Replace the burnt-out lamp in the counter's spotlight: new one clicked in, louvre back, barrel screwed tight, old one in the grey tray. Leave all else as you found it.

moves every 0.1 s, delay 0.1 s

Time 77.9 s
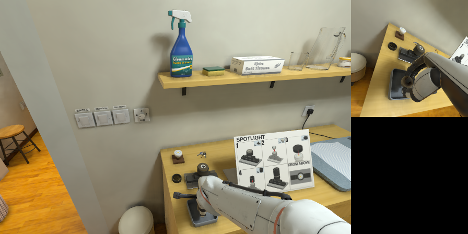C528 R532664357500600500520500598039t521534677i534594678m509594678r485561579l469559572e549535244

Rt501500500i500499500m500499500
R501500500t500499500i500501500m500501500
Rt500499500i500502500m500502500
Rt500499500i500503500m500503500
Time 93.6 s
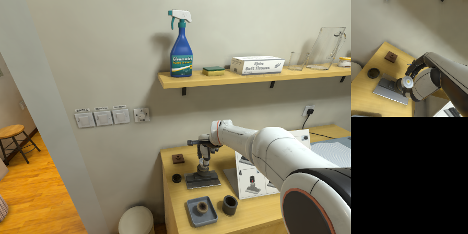C528 R538641402500600500496500600043t522533677i534597677m509597677r486559580l469560573e547539272

Rt500495499i500506500m500506500r500500502l500499502
Rt500489499i500512500m500512500r500497504l499500504
Rt500490500i500511501m500511501r500498508l500498505
Rr500499506l502497508
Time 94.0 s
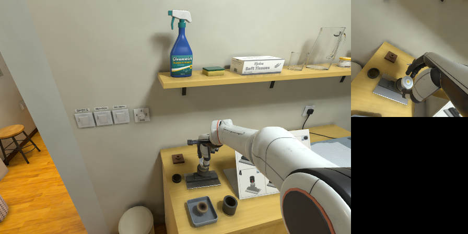C528 R538641402500600500496500600060t522525676i534606677m509607677r486557583l468559575e547539272

Ri500503500r500500504l502496505
R500498499r500500503l501499503
R500493499i500501500m500501500r500500503l500500503
R499486499t500499500i500502500m500502500r500500503
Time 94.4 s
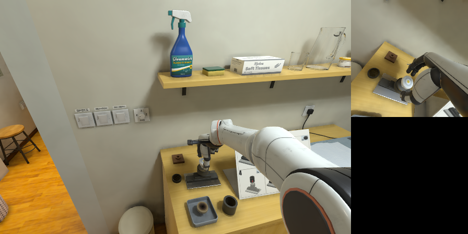C528 R538641402500600500496500600069t521521676i534611678m509611678r486557589l469556581e547539272

R491479500r500500503
R480477500r500500503l501499501
R466486501
R456498502
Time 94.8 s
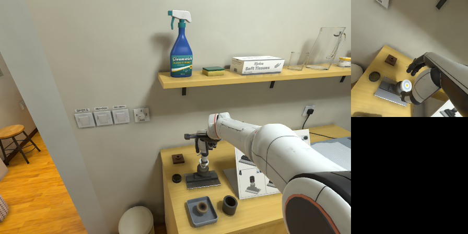C528 R529632402500600500497500600072t521520676i534613678m509613678r486557593l470555584e545538271

R451506503
R453510503
R461521502
R469533501
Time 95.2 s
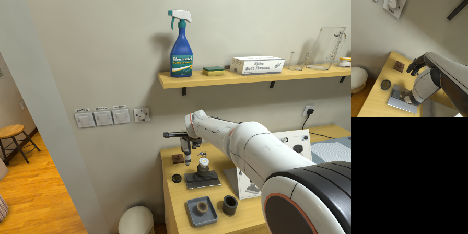C528 R511636404501600499497501600072t521520676i534613678m509613678r486557594l470555584e541540276

R482542500
R493545499
R500540498
R502532498
